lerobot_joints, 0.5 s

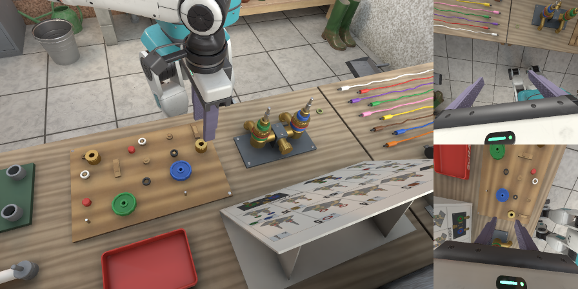R joints 112 49 -108 96 -76 87 -33, 484 -263 989, 1 0 -100, -98 22 -1, 52. L joints 144 50 -106 108 131 -104 59, 341 228 1179, 0 0 -100, 0 -100 0, 128. Torso joints 355. Base. Camera 771 -459 1429, -43 36 -83, 57 82 6
{"right_j1.pos": 111.9, "right_j2.pos": 48.7, "right_j3.pos": -107.9, "right_j4.pos": 96.2, "right_j5.pos": -76.2, "right_j6.pos": 87.1, "right_j7.pos": -32.6, "right_grip.pos": 40, "left_j1.pos": 144.2, "left_j2.pos": 50.1, "left_j3.pos": -106.0, "left_j4.pos": 108.4, "left_j5.pos": 130.8, "left_j6.pos": -104.4, "left_j7.pos": 58.7, "left_grip.pos": 100, "t1.pos": 355.4, "forward.pos": 0.0, "left.pos": 0.0, "turn_left.pos": 0.0}

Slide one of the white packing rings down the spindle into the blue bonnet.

{"right_j1.pos": 112.8, "right_j2.pos": 68.5, "right_j3.pos": -110.9, "right_j4.pos": 102.0, "right_j5.pos": -82.0, "right_j6.pos": 88.6, "right_j7.pos": -67.0, "right_grip.pos": 40, "left_j1.pos": 144.3, "left_j2.pos": 50.0, "left_j3.pos": -106.0, "left_j4.pos": 108.3, "left_j5.pos": 130.9, "left_j6.pos": -104.5, "left_j7.pos": 58.7, "left_grip.pos": 100, "t1.pos": 354.7, "forward.pos": 0.0, "left.pos": 0.0, "turn_left.pos": 0.0}
